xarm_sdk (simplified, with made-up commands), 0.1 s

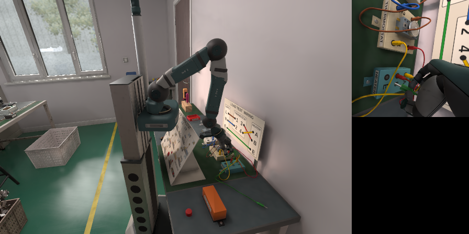R 446 -47 898, 29 -58 -76, 62 72 -31, 0, tips 18 36 106, 19 57 107, 6 46 63. Base. Camera 234 -839 1491, -10 91 -40, 100 9 -4
arm.set_servo_cartesian([446.4, -47.2, 898.2, -157.6, 34.6, 152.2])
arm.set_gripper_position(1)
arm.move_thumb(18.2, 36.1, 105.9)
arm.move_index(18.5, 56.9, 107.4)
arm.move_middle(6.5, 45.5, 63.0)
base.move(0.0, 0.0, 0.0)

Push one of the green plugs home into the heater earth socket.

arm.set_servo_cartesian([443.6, -41.6, 879.8, -157.3, 38.9, 155.9])
arm.set_gripper_position(4)
arm.move_thumb(18.4, 40.5, 103.9)
arm.move_index(19.0, 52.9, 105.3)
arm.move_middle(6.5, 45.6, 63.0)
base.move(0.1, 0.0, 0.0)
